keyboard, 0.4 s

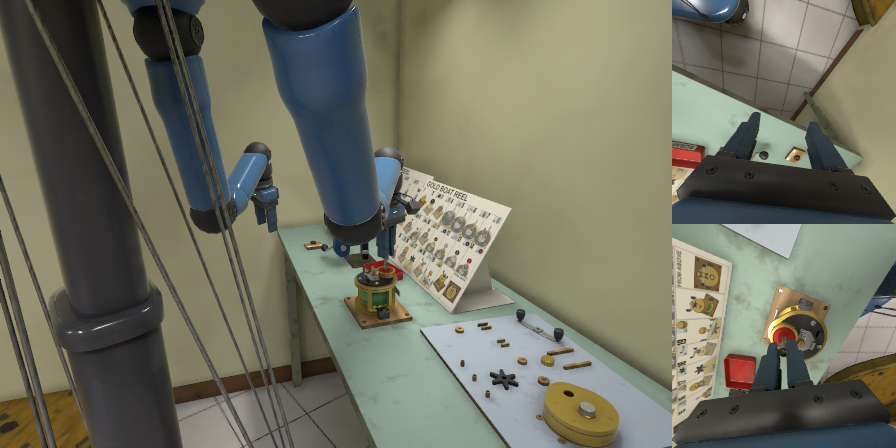R 115 365 936, 0 100 0, -69 0 -72, 14. L -227 364 1198, 2 99 14, -59 -10 80, 64. Base. Camera 527, -1 30 96, 100 3 0

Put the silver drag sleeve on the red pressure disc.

R> f10 x4
